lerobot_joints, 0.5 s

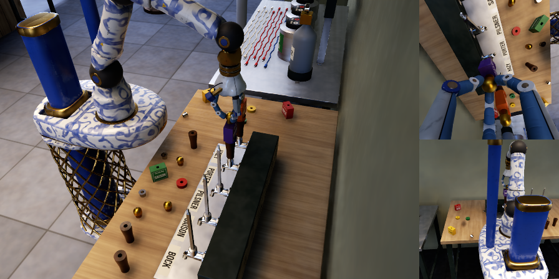R joints 10 21 3 92 -1 67 -137, 525 -61 309, 1 1 -100, -64 77 0, 23, tips 0 -19 146, 17 10 146, -17 10 146. Torso joints 572. Base. Camera 763 -865 941, -27 70 -66, 94 33 -4
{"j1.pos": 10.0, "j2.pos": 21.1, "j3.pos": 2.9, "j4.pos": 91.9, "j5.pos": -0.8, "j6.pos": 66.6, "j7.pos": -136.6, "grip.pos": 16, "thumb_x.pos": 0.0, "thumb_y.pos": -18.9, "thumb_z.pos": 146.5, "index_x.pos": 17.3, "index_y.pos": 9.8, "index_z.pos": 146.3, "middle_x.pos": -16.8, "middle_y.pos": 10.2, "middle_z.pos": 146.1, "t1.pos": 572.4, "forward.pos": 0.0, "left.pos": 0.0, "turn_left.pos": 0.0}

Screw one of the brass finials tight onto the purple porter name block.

{"j1.pos": 8.0, "j2.pos": 21.1, "j3.pos": 0.5, "j4.pos": 92.2, "j5.pos": 0.1, "j6.pos": 66.2, "j7.pos": -122.3, "grip.pos": 6, "thumb_x.pos": 0.0, "thumb_y.pos": -10.7, "thumb_z.pos": 142.8, "index_x.pos": 6.9, "index_y.pos": 3.1, "index_z.pos": 141.2, "middle_x.pos": -7.0, "middle_y.pos": 4.1, "middle_z.pos": 141.6, "t1.pos": 572.3, "forward.pos": 0.2, "left.pos": -0.2, "turn_left.pos": 0.0}
